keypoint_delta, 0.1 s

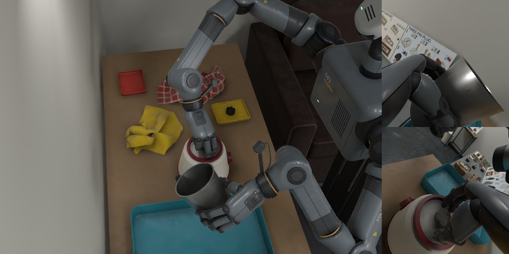R 52 1081 824, -1 100 1, 39 2 -92, 48, tips 17 14 123, 26 79 125, 6 79 124, -13 40 66. L 53 931 530, -71 62 33, 41 -1 91, 90, tips 16 24 117, 27 -83 125, 6 -82 126, -16 -83 122. Camera 1241, 1 77 64, 100 -1 0

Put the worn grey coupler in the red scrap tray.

R502499501522501503476499492t500499500i500500500m500499500r500500500 L501499500493499487505500513t500477508i498526495m500516496r499506499
